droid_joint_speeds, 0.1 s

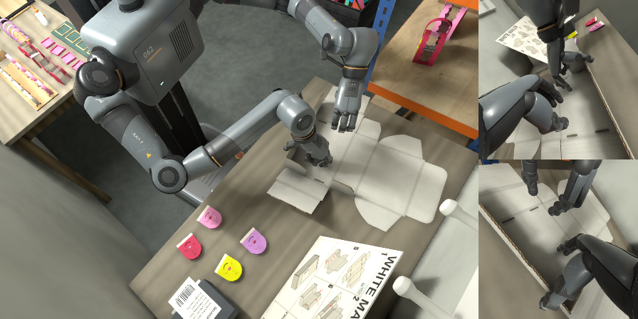R joints 51 24 -51 94 45 -92 45, 559 10 40, -34 -12 -93, 88 30 -36, 96, tips 17 -12 121, 29 104 124, 6 107 125, -13 40 67. L joints 44 51 -35 99 85 -71 -27, 600 135 93, 0 -2 -100, -35 94 -2, 32, tips 17 -23 124, 26 -70 125, 6 -71 125, -15 -70 121. Torso joints 551. Base. Camera 741 -409 869, -37 32 -87, 82 55 -15

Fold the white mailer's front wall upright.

[0.00, 0.00, 0.00, 0.00, 0.00, 0.00, 0.00, 0.10, 0.000, 0.000, 0.000, 0.000, 0.000, 0.000, 0.000, 0.000, 0.000, 0.000, 0.000, 0.000, -0.25, 0.21, 0.05, 0.52, -0.42, 0.20, 1.00, 0.70, 0.001, 0.007, -0.010, 0.000, 0.000, 0.000, 0.000, -0.018, 0.000, 0.000, 0.000, 0.000, 0.001, 0.000, 0.000, 0.00]
